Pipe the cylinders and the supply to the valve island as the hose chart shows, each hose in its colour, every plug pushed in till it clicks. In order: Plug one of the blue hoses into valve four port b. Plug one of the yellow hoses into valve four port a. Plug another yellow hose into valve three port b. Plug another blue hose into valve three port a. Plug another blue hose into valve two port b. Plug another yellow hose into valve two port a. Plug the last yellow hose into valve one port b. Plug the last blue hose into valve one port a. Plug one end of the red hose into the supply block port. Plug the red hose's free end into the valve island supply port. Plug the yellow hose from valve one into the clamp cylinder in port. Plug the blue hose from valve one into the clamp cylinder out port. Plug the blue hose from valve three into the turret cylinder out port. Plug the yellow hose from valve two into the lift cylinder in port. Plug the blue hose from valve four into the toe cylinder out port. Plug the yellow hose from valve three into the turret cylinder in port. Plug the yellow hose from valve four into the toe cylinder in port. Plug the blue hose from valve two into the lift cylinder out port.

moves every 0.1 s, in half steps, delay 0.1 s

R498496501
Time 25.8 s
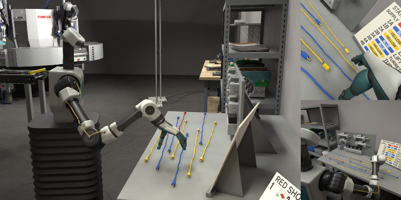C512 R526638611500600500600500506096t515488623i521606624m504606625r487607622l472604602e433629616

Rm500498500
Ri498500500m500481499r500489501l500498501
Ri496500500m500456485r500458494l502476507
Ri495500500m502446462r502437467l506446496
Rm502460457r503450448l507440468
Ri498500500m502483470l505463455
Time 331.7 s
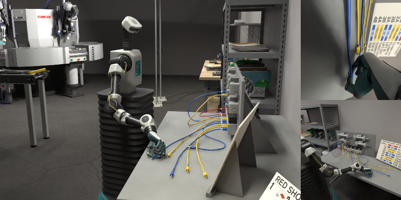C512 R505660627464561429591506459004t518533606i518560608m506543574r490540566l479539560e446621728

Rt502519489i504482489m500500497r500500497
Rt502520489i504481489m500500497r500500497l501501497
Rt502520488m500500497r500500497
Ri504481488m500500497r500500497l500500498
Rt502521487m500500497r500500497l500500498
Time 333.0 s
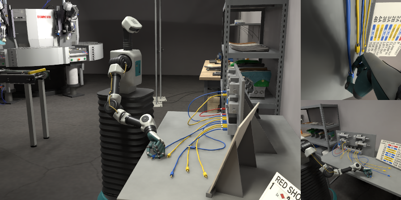C512 R504659627464561430591507459003t518534607i519558608m506544563r490541557l478541552e446621728

R508464510500496500500t500510494i502490495m500501498r500501498l500501498
R514460516500490500500t500509494i502491495m500501499r500501499l500500499
R525460525500486502500r500501500
R531464533500484502500m500500501
R541462543500480502500
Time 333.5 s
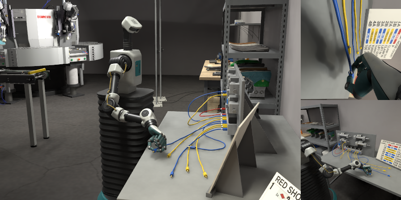C512 R508651630468561427593507465004t518533606i519558608m506545562r490543555l478542550e442619727

R549458550501476504500
R556458557501470504500
R560458563501466504500l501500501
R562460563501464504500t500512494i502489494
R563462561501462504500t500514492i502487492
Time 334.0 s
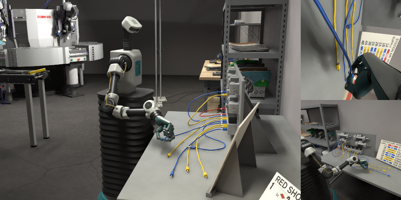C512 R523641645486560421599511491003t518533606i519558608m506545562r490543556l478542551e442620728

R559466558501462504500t501516491i503485491
R558466556501462504500t502517489i501484489
R557468554501464504500t504519489i500482488
R555470553501464504500t504520487i504481486
R554470555501462504500
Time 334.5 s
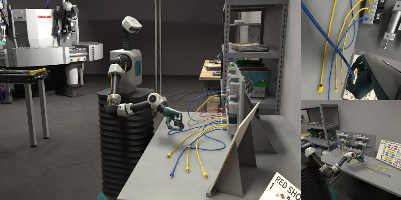C512 R539633660510560421596516524003t517534607i518558608m506545562r490543556l478542551e448621729

R557470554501462504500
R557470554501462504500
R555472553501464504500
R557472554501464504500
R557472554500462506500
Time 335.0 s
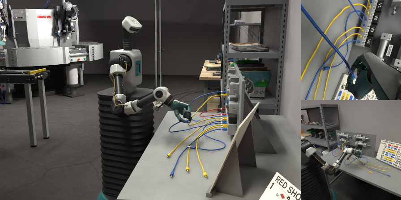C512 R553627672532561427583519552003t517534607i519558608m506545562r490543556l478542551e457622730

R558472554500462506500
R560474555503464505500
R562472557503464505500
R564472557501462504500
R568472558501462504500
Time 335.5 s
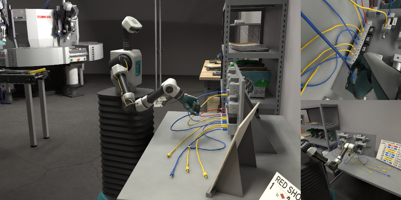C512 R570621687551563442560522577003t517534607i519558608m506545562r490543556l478542551e475619733

R572472559501464504500
R575472562501464504500
R577472561500466506500
R578474557499470504500
R576478550500476502500
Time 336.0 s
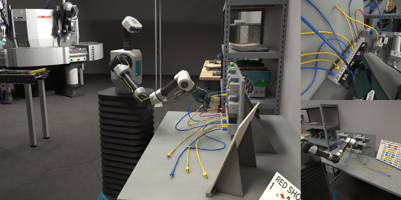C512 R590614702564566461531524592003t517534607i519558608m506545562r490543556l478542551e498610740

R567488536500486502500
R558492523
R534496513
hold
R498496501t504519488i504482488
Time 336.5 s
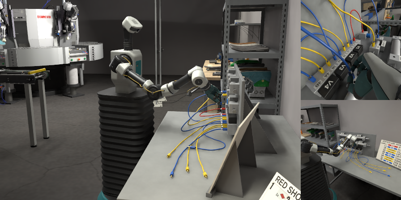C512 R607612711567567469519525595003t517534607i519558608m506545562r490543556l478542551e512598746

Rt503514491i503486491m500500499r500501499l500500499
Rt502510494i502490494
Rt501509495i502491495
hold
Rm500500501l500500501
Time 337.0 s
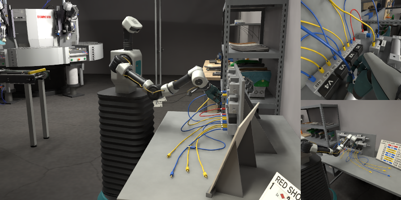C512 R606612711567567469519525595003t518534607i519558608m506545562r490544555l478542550e512598746

R510496502501498496500
R522496502500494494500
R525496500500494494500
R518496501
R510496501
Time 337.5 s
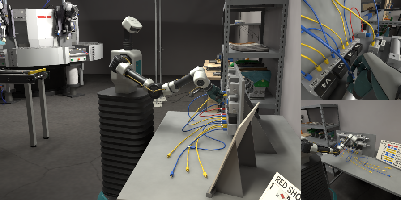C512 R611612710571564471517524596003t518534607i519558608m506545562r490544555l478542551e514594745

R508494502
hold
hold
R501496504t501511494i502490494r500499501
Rt500509495i501491495
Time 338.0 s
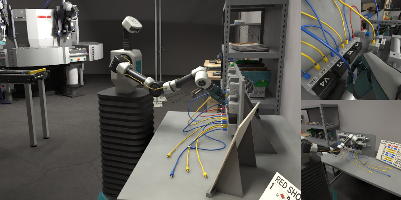C512 R612612710571564471517524596003t519533607i519558608m506545562r490544555l478542551e515593745

Rt500511494
Rt500513493i501488493
R501492502t501516491i503486491
R505488503t501518490i503484490
R505486503t501520488i504482488
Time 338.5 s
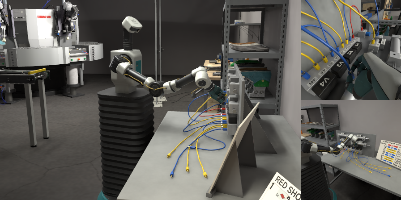C512 R612612710571564471517524596003t519533606i518558608m506545562r490543556l478542551e515593745

R505490503t501521487
Ri503482487
hold
hold
R501492502
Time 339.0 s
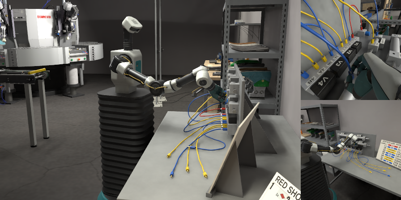C512 R613611710571565471517524596003t520534607i519558608m506545562r490543556l478542551e516591745

R504492501
R508492502
R514492502
R516492500
R518494501
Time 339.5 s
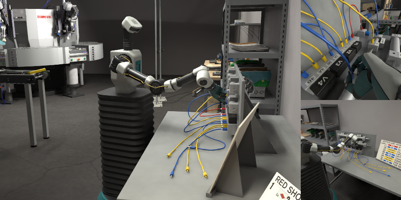C512 R614611710571565471517524596003t520533607i519558607m506545562r490543556l478542551e517589745

R520494501
R520494501
R520494501
R520494501
hold
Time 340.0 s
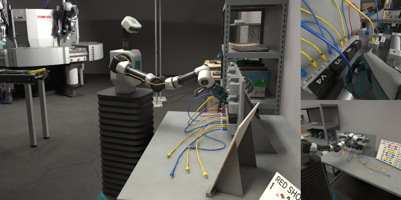C512 R616611709571565471517524596003t522533606i519558607m506545562r490543556l478542551e518585745

hold
hold
R507496504
R497496503
R493498504
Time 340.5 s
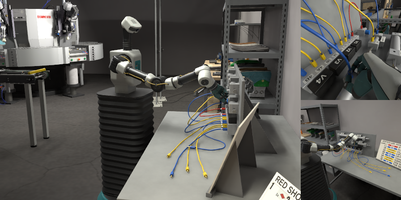C512 R616611709571564471517524596003t522533606i519557607m506545562r490543556l478542551e518585745

R490498506
hold
R492496506
hold
hold
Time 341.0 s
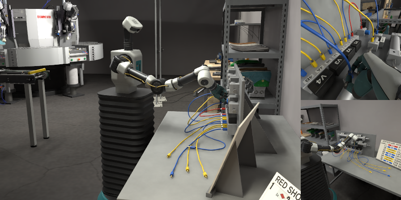C512 R616611710571564471517524596003t521534607i518558608m506545562r490543556l478542551e517589745

R499496506t499516491i503485491
R501498504t500506497i501495497
Rt500499500i500501500
Rt500497500i499503500
Rt500495500i499505500
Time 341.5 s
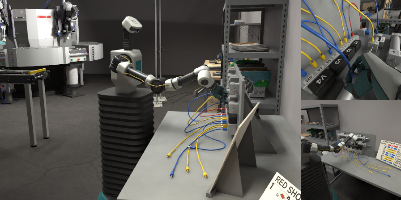C512 R616611710571564471517524596005t521532607i518558608m506545562r490543556l478542551e517588745

Rt498493500i499509500m500499505r500498503l501498502
R500496502t496494500i499506500m500498507r500497504l500499503
Rt497499500m500498507r500498506l501498505
R495494503m500500506l501499503
R486484507500504500500m500500505l501498503
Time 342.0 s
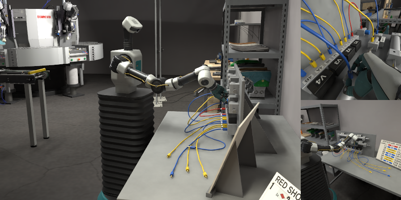C512 R616611710571564471517524596014t518526607i517566608m506543570r490540561l478540555e518587745

R473474510500508500500r500500502l501499503
R462466511500512498500r500500502l500500502
R452466509500514498500r500500502l500500502
R438468499500518498500r500500502
R426472490500524498500l500500501
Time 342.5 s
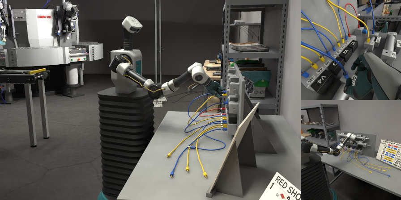C512 R607604711569564465527523594013t518527607i517567608m506543574r490540565l479539559e513597746

R417480479501528496500
R411484467501532496500
R410490456501536496500
R416494450501538496500
R423498447501538496500
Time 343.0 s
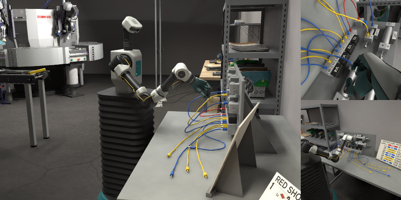C512 R585600701558562447553521582013t518527607i517567608m506543574r490540566l478539559e499611742

R427498446501538496500
R432498443499538496500
R434498442499538496500
R436500443501538496500
R436500443501538496500
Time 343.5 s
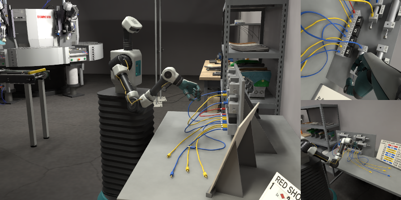C512 R564601684537560429580517557013t518527607i517567608m506543574r490540566l478539559e478617732

R439502441499538496500
R441506440499538496500
R442510438499538496500
R442512436501538496500
R444516436501536496500
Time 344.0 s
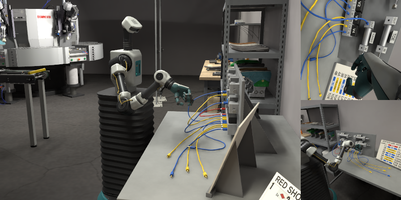C512 R547604666513560421596513526013t518527607i517567608m506543574r490540566l478539559e463616725

R446522435499538496500
R447530433499538496500
R449538433499538496500
R453552434499536496500
R458564438501536496500
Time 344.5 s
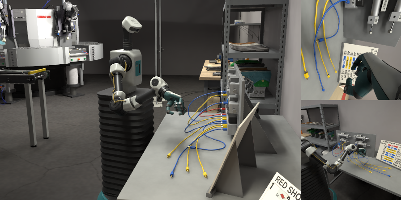C512 R533614648489561421599509493013t518527607i517567608m506543574r490540566l478539559e454615723

R465576442501534496500
R472582449499532496500
R479588460499526498500
R486594467499520498500
R493590480
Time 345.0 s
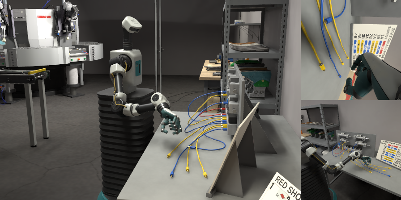C512 R525634635472562427595506469013t518527607i517567608m506543574r490540566l478539559e457618726

R496576491
R499546498500500500500
hold
hold
R499496504
R499498504
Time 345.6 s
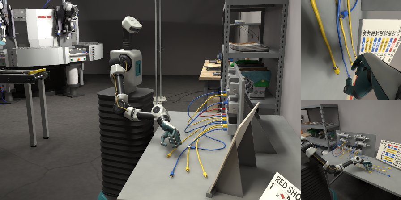C512 R525648632470562427594506466013t518527607i517567608m506543574r490540566l478539559e460621730

R498514501
R498534501
R498546501500502502500
R497544503
R499536504498500500500
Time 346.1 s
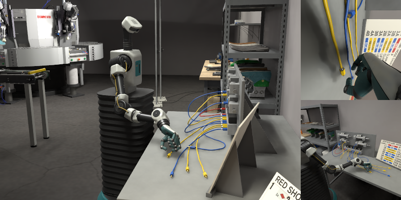C512 R524654632469562428594506465013t518527607i517567608m506543574r490540566l478539559e461622731

R497526503
R498512501
R500502502
hold
Rt500500499
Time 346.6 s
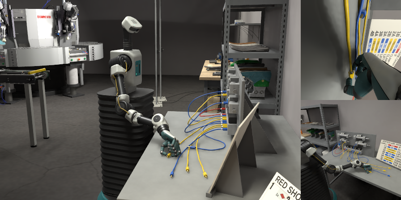C512 R524660632469561427594506465013t518527607i517566607m506543574r490540566l478539559e462623733

Rt500505499i501496500
hold
Rt500504500i501495500
Rt500502500i501495500
hold
Rt500502500i500495500
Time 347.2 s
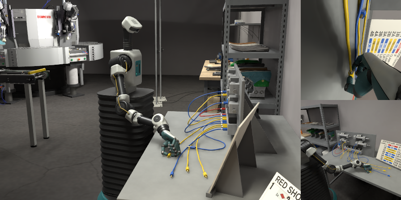C512 R525660632470561427594505466006t518532606i518562607m506543574r490540566l478539559e463623733

Rt500501500i499500500
Rt501505497i501494497m500500499r500500499l501501499
Rt502513493i503487493m500500497r500500497l501501498
Rt502519489i504481488l501500497
Ri503482489m500500497r500500497l500500497
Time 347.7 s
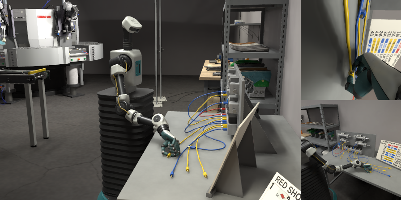C512 R524660632470561427594505466003t518534606i519560607m506543573r490540565l479539558e463623733

Rt502520489i503481489m500500497r500500497
Rt502520488m500500497r500500497l500500498
Ri504481488m500500497r500500497l501501498
Rm500500497r500500497l501501498
hold
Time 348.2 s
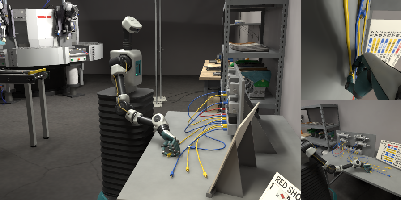C512 R525660632470561427594506466002t518534606i518559608m507543567r490540560l479540554e463623733

Rm500500497r500501498l500500498
hold
R495496503
R495488503m500501499r499501499l500501499
R498478501
R500470502t501517489i504484490m500501499r499501499
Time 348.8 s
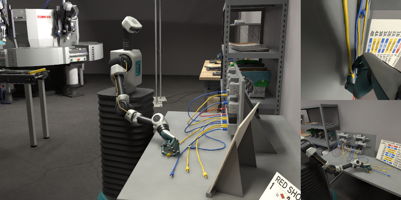C512 R524659632469561427594506465002t519534607i518559608m507544564r490541557l479541551e462623733

R499460504502500500500t500512492i503488493m500501498r500501498l500501499
R499450506504498499500t499509495i502491496
R499442512506496500500i501491495r500502499
R497440522508496500500r500501500
R495434536511494499500t501509495i500490494m500500501
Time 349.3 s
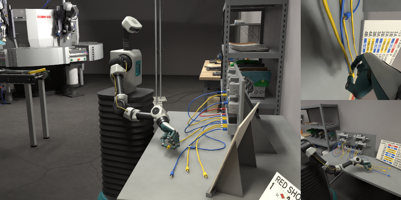C512 R524647634471564429594507468003t517534606i519559608m507545561r490543555l478542550e458621729

R494428550513492499500
R497426569515490498500t502512493i502488493
R501430585517488498500t502514492i503486492
R504438596517486498500t502516490i503485490
R505446600517486496500t502518489i504483489
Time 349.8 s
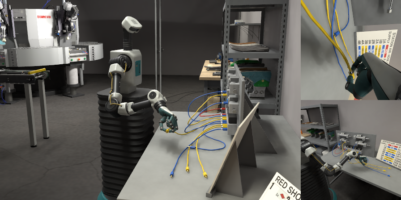C512 R524630653479573435597509479003t518534606i519559608m506545562r490543555l478542550e446618725

R509452603517484496500t503520487i504481487
R515456605517482496500
R519460606517480496500
R520462606518478494500
R523464605516476494500
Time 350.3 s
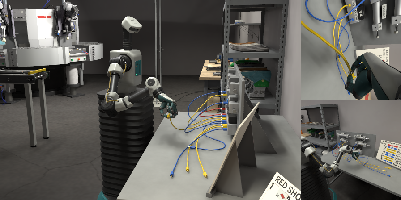C512 R528620680493582444600507497003t519534606i518558608m506545562r490543555l478542550e441616724

R525466603514474493500
R529466604512470493500
R533466605513470491500
R537466604511468490500
R541466599509468490500
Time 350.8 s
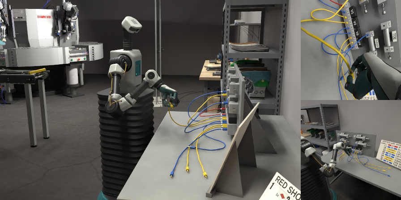C512 R534613705510587452598500521003t519534606i518558608m506545562r490543555l478542550e447621728

R545466598507466489500t501519488i504483488
R548466597507464489500t500517490i503484490
R553464594505464489500t500513493i503488493m500500499
R556464588503464486500t500510494i502490494
R562464582502464486500t501512493i499489493
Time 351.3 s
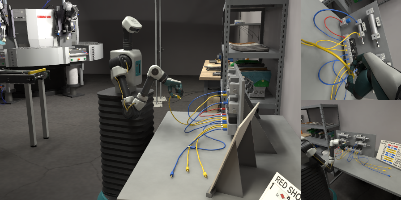C512 R547604729533587463586489550002t517535606i523558608m506545562r490543555l478542550e472630748

R565464576500464485500t503513493i498487492m500500501
R572464568500464485500t503509496i502490494
R577464561500464485500
R581464554498464485500t502512494i502488492
R587462547496464483500t502514493i502486491
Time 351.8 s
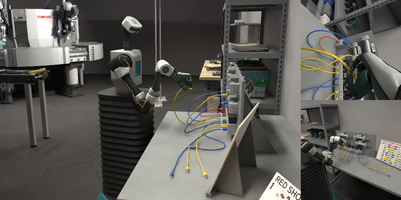C512 R567596748553581477563480575002t518535605i520558608m506545563r490543555l478542550e494626766

R591464540496466483500t502516492i499484490
R595466532496466483500t504517491i497483489
R601470524496466484500t504518490i503481487
R603472516496468484500
R599480509498474485500
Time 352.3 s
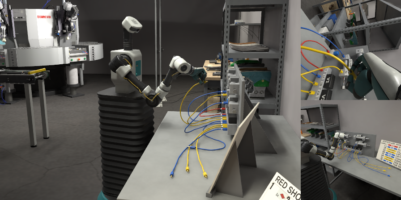C512 R596587757570571495530477592001t518535605i518558608m506545563r490543555l478542550e511611767

R594486503499480487500
R583496496
R570500493499498496500
R540502496499500498500
R513498499
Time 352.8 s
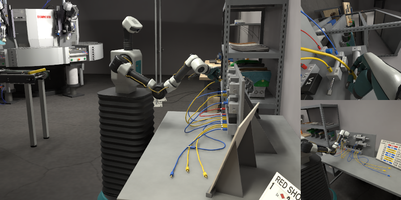C512 R616586757574567502519476595001t518535605i518558608m506545563r490543555l478542550e519599763

R500498500
Rt503514493i504484489
Rt502510495i503488492m500500499r500501499
Rt502506497i502491494
hold
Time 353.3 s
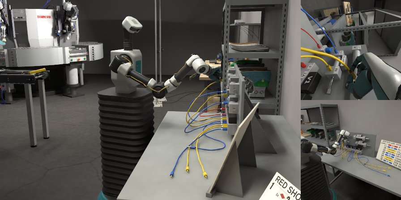C512 R616586756574567502520476595002t518535605i521558608m506545562r490544555l478542550e519599763

hold
Rr500500501
hold
hold
hold
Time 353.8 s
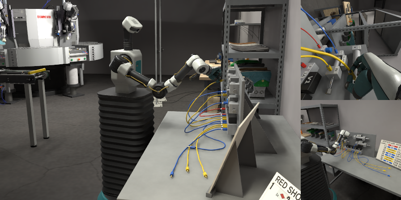C512 R616586756574567502520476595002t519534605i519558607m507545562r490544556l478542550e519599763

hold
hold
hold
hold
hold
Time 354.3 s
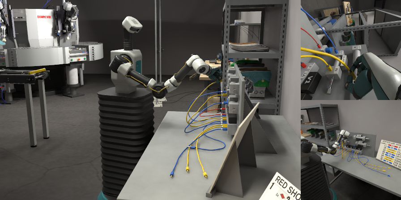C512 R616586756574567502520476595002t519534605i519558607m507545562r490544556l478542550e519599763

hold
hold
Rt500507498m500500501
hold
hold
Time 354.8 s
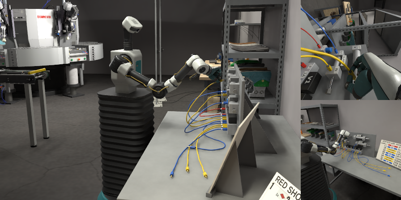C512 R616586756574567502520476595003t519534606i519558607m506545562r490544556l478542550e519599763

hold
hold
Rt500508496
hold
hold
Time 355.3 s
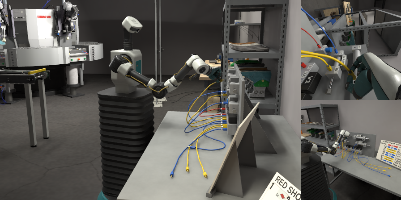C512 R616586756574567502520476595003t518534606i519558607m506545563r490544556l478542550e519599763

hold
hold
hold
hold
hold
